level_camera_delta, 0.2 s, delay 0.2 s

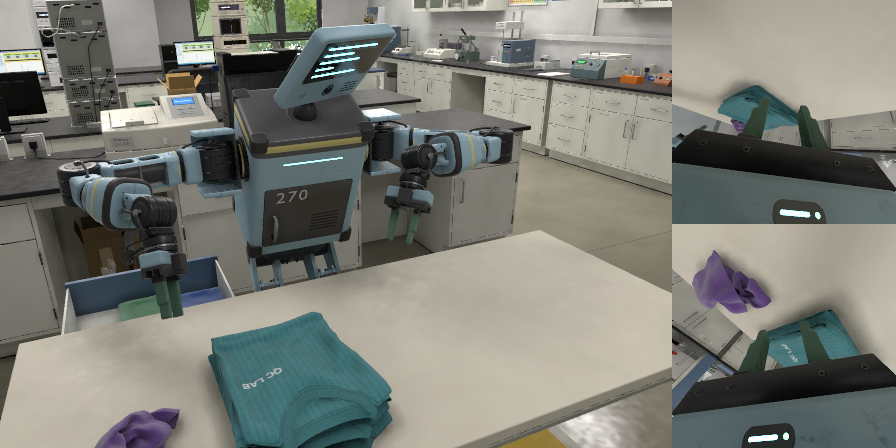R -350 557 933, 19 86 -47, 10 46 88, 44. L 144 525 1209, -27 82 -50, 88 1 -47, 40. Base. Camera 1516, -1 37 93, 100 3 0

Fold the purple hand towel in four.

R448535437484484505500 L500500500 B500500500
